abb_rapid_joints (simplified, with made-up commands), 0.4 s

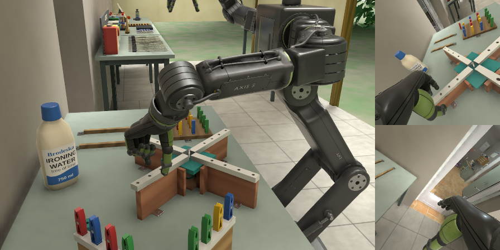R joints 100 81 -47 114 -87 107 -148, 352 -381 383, 0 0 -100, 100 0 0, 96, tips 15 -12 123, 21 106 124, 4 106 125, -13 107 122, -28 104 102. L joints 91 74 -96 60 128 -73 -72, 475 519 120, -3 -1 -100, -63 78 1, 25, tips 15 -19 125, 15 -74 125, 6 -43 74, -10 -40 66, -21 -39 60. Torso joints 429. Base. Camera 456 1151 464, -7 -92 -38, -100 8 0
T_ROB_R: MoveAbsJ [100.4,81.0,-47.3,114.4,-86.7,106.7,-147.7], v10, fine, tool0;
T_ROB_R: g_MoveTo 96.0;
T_ROB_R: Set_thumb [14.9,-12.1,123.1];
T_ROB_R: Set_index [21.1,105.7,124.2];
T_ROB_R: Set_middle [3.9,106.3,125.3];
T_ROB_R: Set_ring [-12.5,106.7,121.6];
T_ROB_R: Set_little [-28.2,104.4,102.2];
T_ROB_L: MoveAbsJ [91.0,74.0,-96.2,59.7,127.8,-73.1,-71.5], v10, fine, tool0;
T_ROB_L: g_MoveTo 25.1;
T_ROB_L: Set_thumb [15.0,-18.8,124.5];
T_ROB_L: Set_index [15.4,-74.4,125.1];
T_ROB_L: Set_middle [6.1,-43.3,74.3];
T_ROB_L: Set_ring [-10.0,-40.1,66.0];
T_ROB_L: Set_little [-21.3,-39.2,59.6];
Set_torso [429.5];
Set_base [0.0,0.0,0.0];

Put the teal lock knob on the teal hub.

T_ROB_R: MoveAbsJ [100.4,80.9,-47.3,114.2,-86.8,106.7,-147.7], v10, fine, tool0;
T_ROB_R: Set_thumb [14.9,-12.0,123.1];
T_ROB_L: MoveAbsJ [94.6,75.4,-100.9,67.0,114.8,-52.9,-35.7], v150, fine, tool0;
T_ROB_L: g_MoveTo 25.7;
T_ROB_L: Set_thumb [14.8,-18.0,124.6];
T_ROB_L: Set_index [15.3,-75.4,125.2];
T_ROB_L: Set_middle [6.0,-43.4,74.6];
T_ROB_L: Set_ring [-10.1,-40.0,66.1];
T_ROB_L: Set_little [-21.1,-39.4,59.8];
